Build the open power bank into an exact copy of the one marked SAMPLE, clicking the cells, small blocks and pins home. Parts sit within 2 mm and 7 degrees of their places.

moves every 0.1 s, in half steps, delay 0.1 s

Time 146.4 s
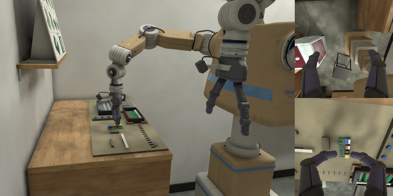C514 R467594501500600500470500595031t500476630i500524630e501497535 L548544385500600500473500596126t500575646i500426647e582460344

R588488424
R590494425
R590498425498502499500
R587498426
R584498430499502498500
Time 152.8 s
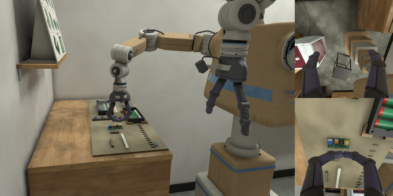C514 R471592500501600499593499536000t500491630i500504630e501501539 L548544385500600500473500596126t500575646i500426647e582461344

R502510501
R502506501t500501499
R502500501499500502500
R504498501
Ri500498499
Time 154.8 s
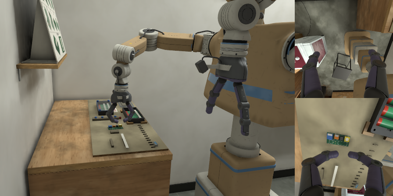C514 R474592497500600499587500549026t500477631i500520631e501501538 L548544385500600500473500596126t500575646i500426647e582461345

R561490445500440500500
R564496442500436500500i500500499
R564496440500436500500t500501500i500499500
R563496444500438500500
R563498444500438500500
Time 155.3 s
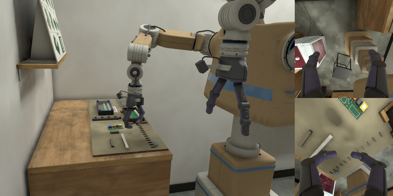C514 R490590481500600500547500588032t500475630i500524631e501497529 L548544385500600500473500596126t500575646i500426647e582460345

R563498444500438500500
R561498443501438498500
R559498445501440498500
R553500451500446500500
R542504465498458499500
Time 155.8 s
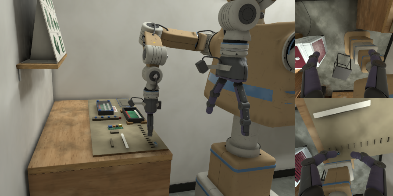C514 R506591465500600501491499600031t500476630i500524631e503496514 L548544385500600500473500596126t500575646i500426647e582460345

R527508479498472499500
R516512490500484500500
R507512498500492500500
R502510501
R501506502
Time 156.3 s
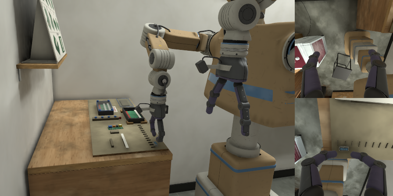C514 R511594461500600501471499596031t500476630i500524631e505497507 L548544385500600500473500596126t500575646i500426647e582460345

hold
hold
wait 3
R499498504
hold
hold
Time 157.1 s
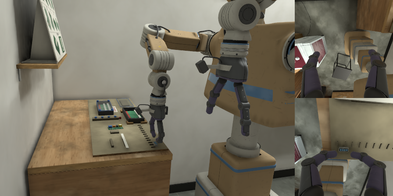C514 R510594461500600501472499596031t500476630i500524631e505498507 L548544385500600500473500596126t500575646i500426647e582460345

hold
R501506502
R503514503498502499500
R503516503
R501514502
R502510501
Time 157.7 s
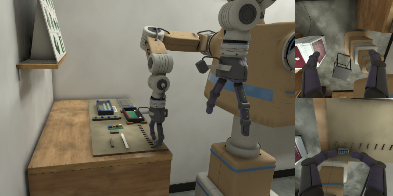C514 R511598461500600500473500596031t500476630i500524631e504500507 L548544385500600500473500596126t500575646i500426647e582460345

R502506501t500504500i500495500
hold
Rt500504500i500495500
Rt500503500i500495500
Rt500498499i500499499
Rt500500499i500496498
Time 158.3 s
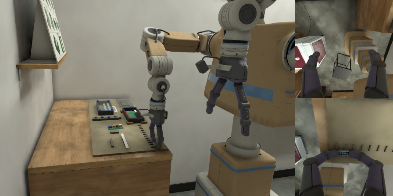C514 R510599461500600500473500596023t500479631i500519631e504501507 L548544385500600500473500596126t500575646i500426647e582460345

Rt500501498i500495497
R501488502500502500500t500504499i500494498
R498478506500508500500
R486470517500522500500i500494498
R472466529500538500500t500505498i500493497
R456472547500554500500t500506497i500492496
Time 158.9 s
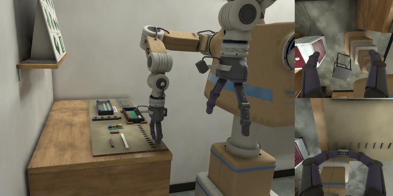C514 R509595462500600500480500598022t500479630i500517630e504499509 L548544385500600500473500596126t500575646i500426647e582460345

R441480562500566500500i500491496
R433490567500568500500e489498564
R433496567500568500500e493498558
R434496566500568500500
R433496567502570501500
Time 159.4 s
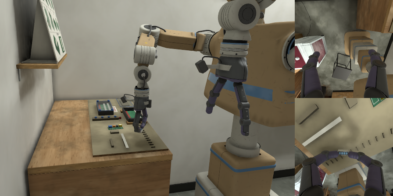C514 R493591478500600500538500593022t500479630i500517630e501497525 L548544385500600500473500596126t500575646i500426647e582460344

R433498567502570501500
R438498565500568500500
R442498560499562502500
R454500549501550502500
R466504536502538501500
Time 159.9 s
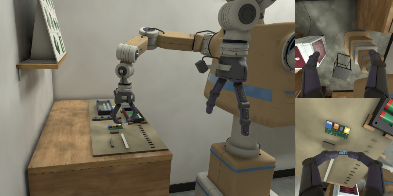C514 R476591495501600499585500552022t500479630i500517630e501499537 L548544385500600500473500596126t500575646i500426647e582461345

R478508523500526500500
R493510510499512502500
R501512504501504502500
R502510501
R502504499
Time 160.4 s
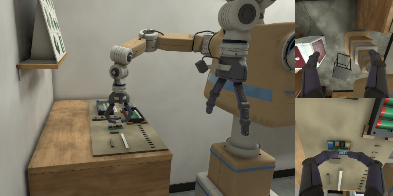C514 R470594500500600500595500533022t500479630i500517630e501502539 L548544385500600500473500596126t500575646i500426647e582461345

R502500499
R502498501
hold
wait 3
R504498499
hold
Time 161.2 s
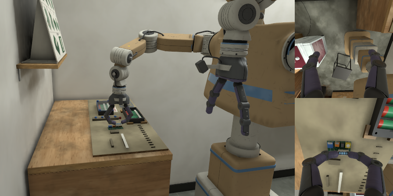C514 R470595500500600500594500533022t500479630i500517630e501503538 L548544385500600500473500596126t500575646i500426647e582461345

hold
R502496501
hold
Rt500508496i500489495
R504502501t500512494i500483491
R504508501t500514492i500480488
R504510501i500479488
R504510501t500514492
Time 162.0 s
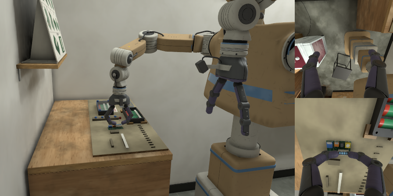C514 R470596500500600500594500533021t500479631i500517631e501503538 L548544385500600500473500596126t500575646i500426647e582461345

R504510501
R502510501
R502512501
R504516501
R504516501496500505500
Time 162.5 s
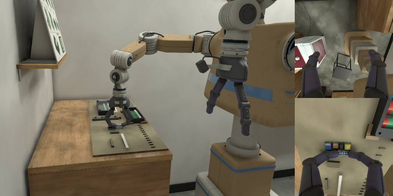C514 R470598500500600500594500533022t500479630i500518630e500505538 L548544385500600500473500596126t500575646i500426647e582461345

R504514501496500507500
R503514503501500496500
R501512502507500483500
R504506501505500489500
R506498502499500504500
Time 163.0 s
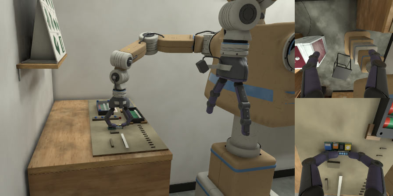C514 R470599500502600501594498533022t500479629i500518630e500505536 L548544385500600500473500596126t500575646i500426647e582461345

R505490504
R505484504
R504486501
hold
hold
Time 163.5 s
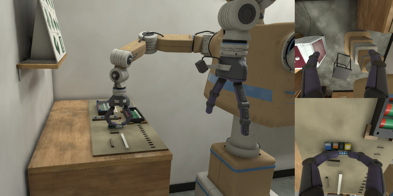C514 R470597500500600500595500533021t500479630i500517631e501504538 L548544385500600500473500596126t500575646i500426647e582461345

hold
R502502501
R502508501t500511494i500484491
Rt500504498i500494497
Rt500499500i500501500
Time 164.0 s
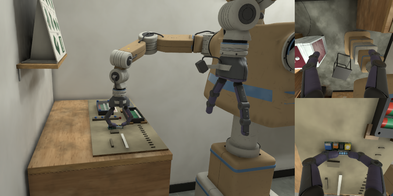C514 R470598500500600500594500533021t500479630i500517631e500504538 L548544385500600500473500596126t500575646i500426647e582461345

Rt500496500i500503500
Rt500495500i500505500
Rt500497500i500505500
Rt500500499
Rt500502500
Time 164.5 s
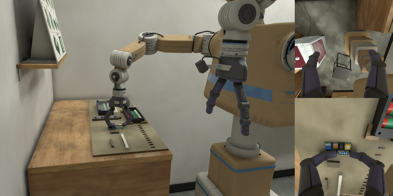C514 R470598500500600500594500533029t500475630i500521631e501505538 L548544385500600500473500596126t500575646i500426647e582461345

Rt500507500i500495500
R502488501t500505499i500494498
R503476497t500504500i500495500
R511466478500502500500t500502498i500495497
R517460453500504500500t500507496i500489494e499472462
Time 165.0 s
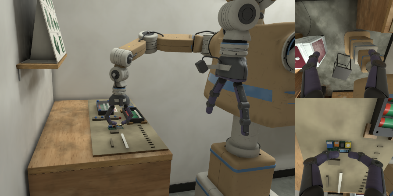C514 R470596500500600500595500533020t500481629i500518630e501503538 L548544385500600500473500596126t500575646i500426647e582461345

R523468424500504500500t500499500i500498500e499472435
R530478401500504500500t500503499i500493498e501482415
R532490395500504500500t500498503i500506504e505502408
R530496401500504500500t500499502
R527500418
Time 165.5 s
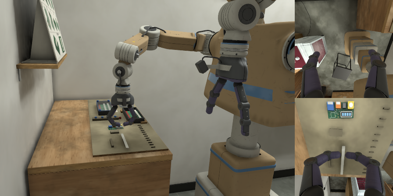C514 R477590476500600500596500529012t500484629i500512629e501498521 L548544385500600500473500596126t500575646i500426647e582460345

R521504439498502501500
R512510466498502501500
R507514485
R503512497
R501508502500500500500
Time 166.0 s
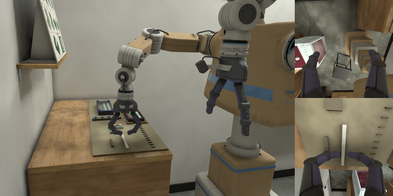C514 R480592464500600500596500527018t500482630i500517630e504502508 L548544385500600500473500596126t500575646i500426647e582460345

R503504503
R503500503
hold
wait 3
R501498504
hold
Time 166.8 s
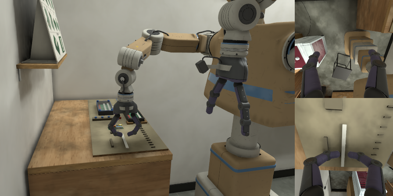C514 R480594464500600500596500527018t500482630i500517630e504503508 L548544385500600500473500596126t500575646i500426647e582460344

hold
hold
R501504502500502500500
R502512501
R502516501
R502516501
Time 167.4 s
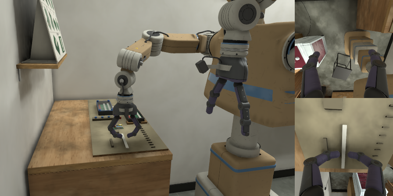C514 R480596464500600500596500526018t500482630i500517630e504504507 L548544385500600500473500596126t500575646i500426647e582460344

R501512502
R503506503t500506500i500495500
hold
Rt500506500i500495500
Rt500504500i500495500
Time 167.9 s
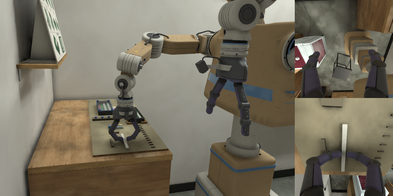C514 R480598463500600500596500526009t500487630i500513631e504506506 L548544385500600500473500596126t500575646i500426647e582460345

Rt500503500i500495500
Rt500503500i500495500
Rt500499499i500498499
Rt500501498i500496497
Rt500502497i500495496
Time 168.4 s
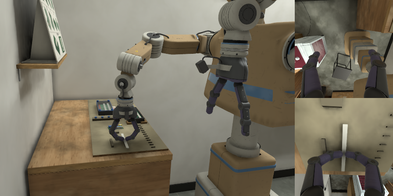C514 R480598463500600500596500526004t500489630i500510631e504506506 L548544385500600500473500596126t500575646i500426647e582460345

R503488505t500504498i500495497
R503476511
R503464532
R506458556
R506464590e484456587
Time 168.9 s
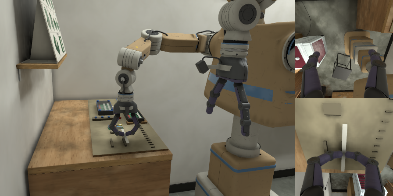C514 R480593468500600500596500526004t500489630i500510631e503503510 L548544385500600500473500596126t500575646i500426647e582460344

R507474615501500498500
R509486628501500496500
R510494631
R510496631501500496500
R509496626
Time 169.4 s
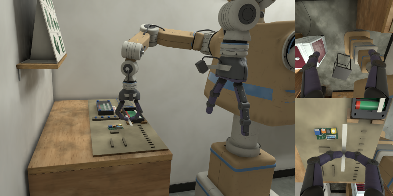C514 R482589499501600500596499526004t500489630i500510631e501495540 L548544385500600500473500596126t500575646i500426647e582460344

R508498624
R508500624501500496500e536496593
R508498609e536496574
R507500592e532500558
R505504566e522504536
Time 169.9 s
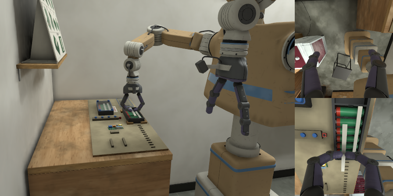C514 R484589530503600500596497526004t500489630i500510631e510495567 L548544385500600500473500596126t500575646i500426647e582461344

R504508541e513512521
R502510520e504512507
R502512507e498512499
R502508499
R502504499
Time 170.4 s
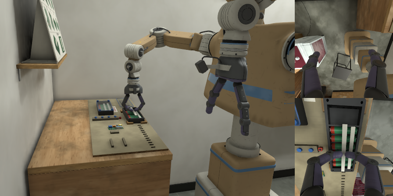C514 R484592539503600500596497526004t500489630i500510631e514497573 L548544385500600500473500596126t500575646i500426647e582461345

hold
hold
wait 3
R504496495
hold
hold
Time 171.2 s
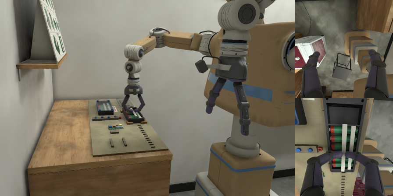C514 R484593538503600500596497526004t500489630i500510631e514498573 L548544385500600500473500596126t500575646i500426647e582461345

hold
R502502499
R504506499
R504506499
R502504499
R501502498
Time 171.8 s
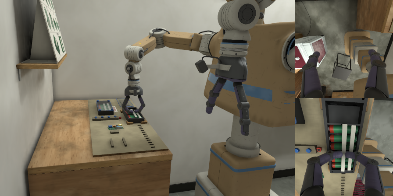C514 R485594538503600501596497526004t500489630i500510631e514498573 L548544385500600500473500596126t500575646i500426647e582461345

R499502498
hold
R501500496
R505498497
R507498498
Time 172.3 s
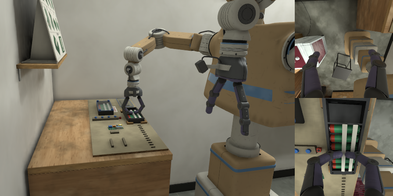C514 R484595537503600501596497526004t500489630i500510630e513499572 L548544385500600500473500596126t500575646i500426647e582461345

R504498499
hold
R502498501
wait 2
Rt500502499i500497499
Rt500501500i500499500
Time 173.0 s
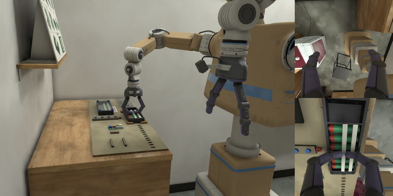C514 R484595538503600500596497526004t500489630i500510630e513499572 L548544385500600500473500596126t500575646i500426647e582461345

Rt500498500i500502500
Rt500496500i500504500
hold
hold
Ri500503501
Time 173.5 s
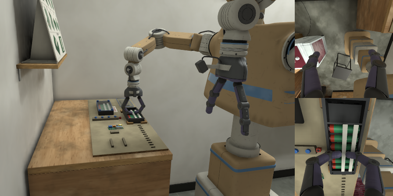C514 R484595538503600501596497526009t500486630i500512630e513499572 L548544385500600500473500596126t500575646i500426647e582461345

Ri500503501
R504494499t500499500i500504501
R504488499500504500500i500504501
R501484498500514500500t500499500
R497482497500528500500i500501500
R490480497500544500500i500499500
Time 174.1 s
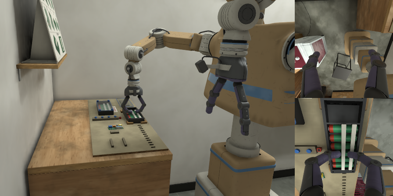C514 R484594538503600500598497522015t500485630i500516631e514498573 L548544385500600500473500596126t500575646i500426647e582461345

R483482495498556499500
R479486494498564499500
R478490491498566499500
R476494490498566499500
R475496492497566497500
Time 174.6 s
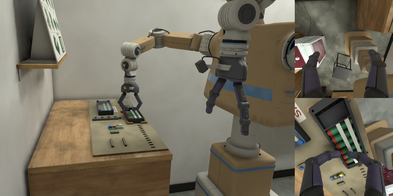C514 R480590536503600498597496477015t500484630i500515631e513499572 L548544385500600500473500596126t500575646i500426647e582461345

R475496492497566497500e488500484
R475498492497566497500
R476500490499564498500
R478502491499562498500
R481502494497554497500
